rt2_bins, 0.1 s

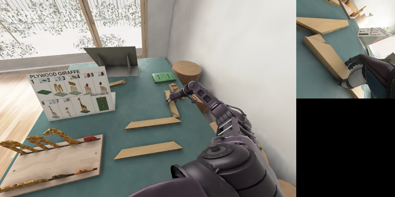R 479 -390 816, 26 -8 -96, 30 95 0, 36, tips 13 22 106, 21 71 107, 2 71 107, -8 34 56, -18 32 50. Base. Head -24 48. Camera 123 -36 1382, 61 -27 -75, -41 -91 0

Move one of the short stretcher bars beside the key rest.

0 127 128 128 128 128 128 189 128 128 128 128 128 128 128 128 128 128 128 128 128 128 128 128 128 128 128 128
